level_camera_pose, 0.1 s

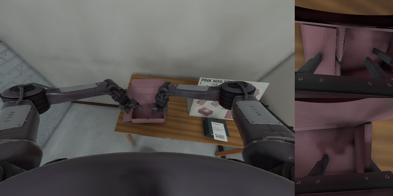R 85 697 349, -2 100 7, 100 2 2, 79. L -99 659 345, 34 94 0, 94 -34 1, 110. Base. Head 0 55. Camera 712, 0 82 57, 100 0 0
R521674337498600507600502502079 L475665336534594500594466501110 B500500500 E500500

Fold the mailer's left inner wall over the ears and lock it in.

R522677337501600507600499501080 L475667337534594500594466501110 E499500
